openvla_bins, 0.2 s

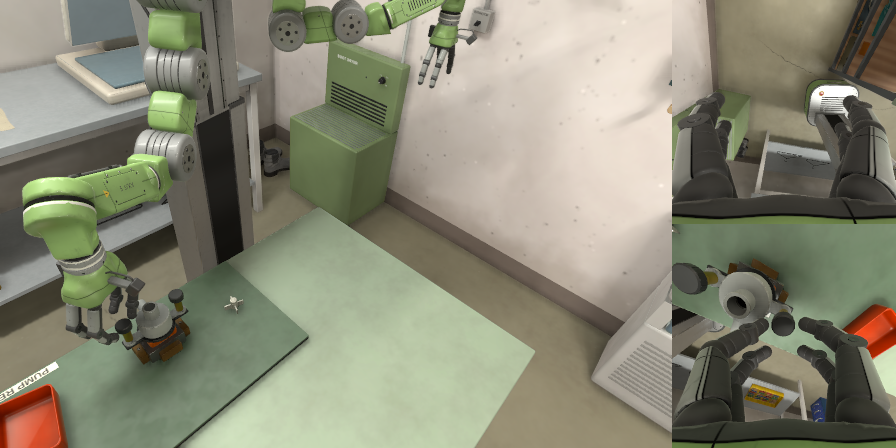R -387 168 711, -8 75 66, -25 62 -74, 32, tips 19 -24 147, 18 24 147, -18 24 146, -18 -24 147. L 308 -461 1266, -8 75 65, -52 53 -67, 126, tips 18 74 147, 18 -74 147, -18 -74 147, -18 74 147. Base. Camera 745, 8 -75 -65

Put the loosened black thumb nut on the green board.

129 126 131 124 163 159 65 128 128 128 128 128 128 128 128 128 128 128 128 128 128 128 128 128 128 255 128 128 128 128 128 128 128 128 128 128 128 128 128 128 128
